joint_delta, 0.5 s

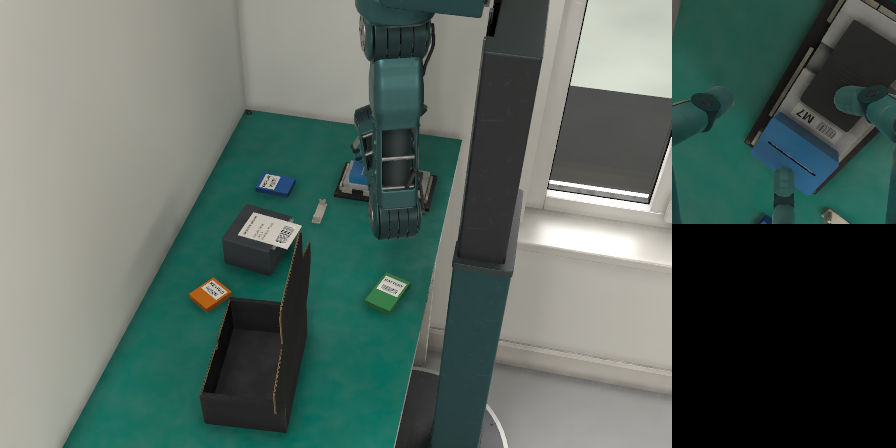R joints 70 -20 122 -25 -46 -151, 142 -318 91, 0 -35 -94, 1 94 -35, 85, tips 0 -51 153, 44 25 153, -44 25 153. Torso joints 812. Base. Camera -121 1250 1340, 17 -71 -68, -97 -23 0

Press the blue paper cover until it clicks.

R576512635614386353529t500485500i512507500m488507500 B500500500
